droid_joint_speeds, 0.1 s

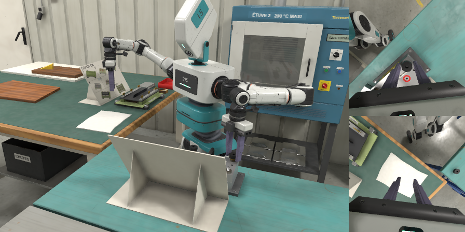R joints 143 67 -125 103 -68 101 58, 400 -380 1123, 0 0 -100, 43 90 0, 45. L joints 80 122 -70 138 -78 94 19, 199 442 1008, 0 0 -100, -3 100 0, 46. Torso joints 388. Base. Camera 1010 1246 1622, -50 -78 -37, -84 54 1

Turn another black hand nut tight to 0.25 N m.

[0.00, 0.01, 0.00, 0.00, 0.00, 0.00, 0.00, 0.65, -0.18, 0.09, 0.11, 0.03, 0.03, -0.17, 2.08, 0.64, 0.000, 0.000, 0.000, 0.00]
